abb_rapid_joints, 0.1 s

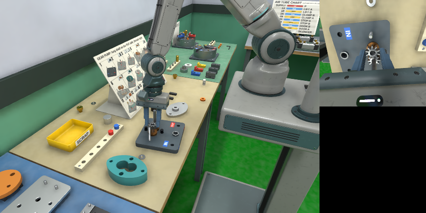R joints -17 41 17 124 -20 16 -50, 407 234 70, -1 10 -99, 99 15 0, 33. Torso joints 614. Base. Camera 113 831 550, 35 -78 -52, -92 -40 0
MoveAbsJ [-16.7,40.5,16.8,123.7,-19.6,15.6,-50.4], vmax, fine, tool0;
g_MoveTo 33.1;
Set_torso [613.9];
Set_base [0.0,0.0,0.0];

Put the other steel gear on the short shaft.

MoveAbsJ [-17.1,41.2,16.3,123.6,-19.8,15.0,-50.2], vmax, fine, tool0;
g_MoveTo 24.2;
